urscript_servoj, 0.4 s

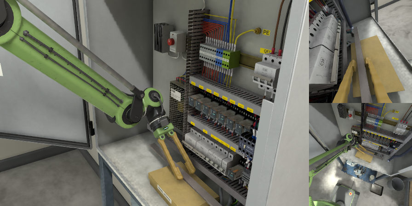R joints -7 33 133 -46 90 -77, 771 -97 65, 8 -71 -69, -99 4 -15, 30. Torso joints 178. Camera 274 -699 651, 49 77 -41, 84 -54 0
servoj([-0.1198, 0.5792, 2.3243, -0.8042, 1.5687, -1.3364])
rq_move(176)
set_torso([0.178])

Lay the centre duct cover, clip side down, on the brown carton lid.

servoj([-0.1207, 0.5548, 2.3075, -0.8053, 1.5546, -1.3206])
rq_move(175)
